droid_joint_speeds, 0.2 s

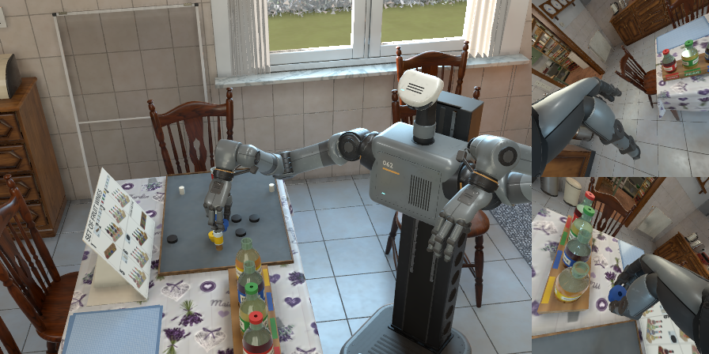R joints 15 59 12 115 67 -90 5, 544 -394 236, -1 0 -100, 95 30 -1, 27, tips 17 22 124, 25 66 125, 6 65 125, -14 42 57. L joints 57 114 -16 123 113 -78 32, 461 298 459, 1 -1 -100, -99 17 -1, 96, tips 17 13 122, 29 -106 123, 6 -107 125, -18 -107 121. Torso joints 587. Base. Camera 1533 725 1321, -62 -58 -53, -66 75 -4

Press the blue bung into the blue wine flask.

[0.72, -0.07, -0.74, -0.11, -0.04, 0.03, 0.20, 0.88, 0.000, 0.000, 0.000, 0.000, 0.000, 0.000, 0.000, 0.000, 0.000, 0.000, 0.000, 0.000, 0.00, 0.00, 0.00, 0.00, 0.00, 0.00, 0.00, 0.00, 0.000, 0.000, 0.000, 0.000, 0.000, 0.000, 0.000, 0.000, 0.000, 0.000, 0.000, 0.000, 0.000, 0.000, 0.000, 0.00]
